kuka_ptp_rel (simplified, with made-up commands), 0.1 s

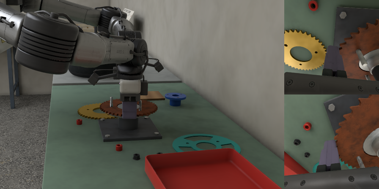R joints 76 51 -93 114 76 -81 65, 457 -232 83, 0 0 -100, 1 100 0, 0. L joints 76 11 -93 95 76 -85 86, 458 -47 82, 0 0 -100, 0 -100 0, 0. Torso joints 371. Base. Camera 419 -1238 418, 7 96 -27, 100 -6 3

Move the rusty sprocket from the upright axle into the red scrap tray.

R: PTP_REL {A1 0.67, A2 0.15, A3 0.51, A4 0.42, A5 0.81, A6 -0.80, A7 0.09}
R: GRIP(0.1)
L: PTP_REL {A1 0.71, A2 0.16, A3 0.49, A4 0.62, A5 0.74, A6 -0.63, A7 0.30}
